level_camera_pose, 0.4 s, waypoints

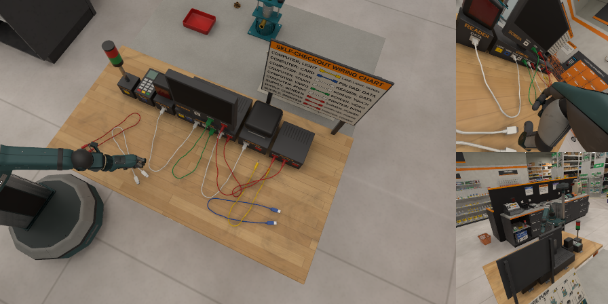R -390 1147 358, 14 99 0, 97 -13 18, 15, tips 17 26 106, 17 68 107, 7 44 74. Base. Camera 2088, 0 94 35, 100 0 0
R403787340514599500597487518015t500500500i500500500m500500500 B500500500

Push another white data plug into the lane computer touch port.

R398801326510597478592500539016i500499500
